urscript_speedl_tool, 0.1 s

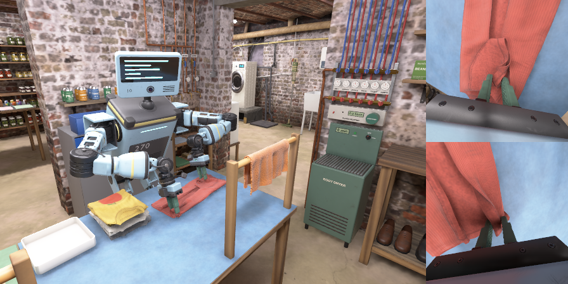R -165 632 934, 22 95 -21, 75 -31 -58, 20. L -50 622 1233, 22 95 -23, -76 31 57, 21. Base. Camera 1478, 0 32 95, 100 -1 0

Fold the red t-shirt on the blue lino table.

speedl(in_tool([-0.001, 0.005, 0.000, 0.40, 0.05, 0.01]), a=5) # right
rq_move(178) # right
speedl(in_tool([-0.006, -0.009, 0.003, -0.41, -0.05, -0.01]), a=5) # left
rq_move(174) # left
set_base([0.000, 0.000, 0.00])
